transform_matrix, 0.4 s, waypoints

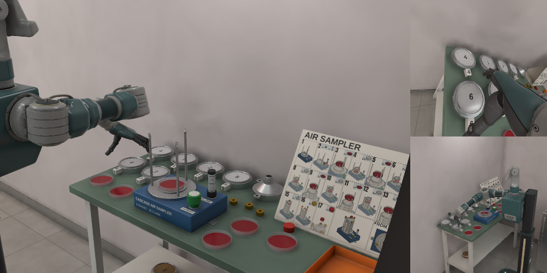R 603 86 69, 1 -1 -100, 75 -67 1, 96, tips 15 -31 111, 21 124 112, 4 125 113, -13 125 109, -29 121 89. Base. Camera -645 -1106 772, 78 52 -35, 55 -83 -1
matrix: 0.665 0.747 0.014 0.603 0.747 -0.665 -0.005 0.086 0.005 0.014 -1.000 0.069; gripper: 0.096; thumb: 0.015 -0.031 0.111; index: 0.021 0.124 0.112; middle: 0.004 0.125 0.113; ring: -0.013 0.125 0.109; little: -0.029 0.121 0.089
base: 0.000 0.000 0.000

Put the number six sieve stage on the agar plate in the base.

matrix: 0.666 0.746 0.013 0.605 0.746 -0.666 -0.005 0.087 0.005 0.013 -1.000 0.023; thumb: 0.015 -0.032 0.112; ring: -0.012 0.125 0.110
